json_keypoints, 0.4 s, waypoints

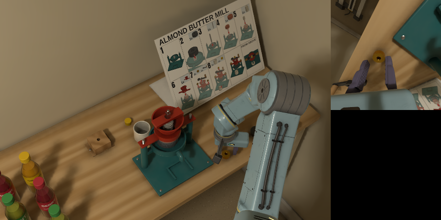R 418 -243 839, -1 0 -100, 64 77 -1, 37. Base. Camera -136 358 2062, 51 -35 -79, -55 -83 1
{"arm": {"points": [418.6, -242.8, 959.0, 399.4, -265.3, 839.2, 436.1, -221.1, 838.8]}, "base": [0.0, 0.0, 0.000]}

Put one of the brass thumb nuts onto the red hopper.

{"arm": {"points": [416.8, -245.7, 942.3, 400.3, -266.4, 822.2, 434.4, -225.4, 822.3]}, "base": [0.0, 0.2, 0.000]}
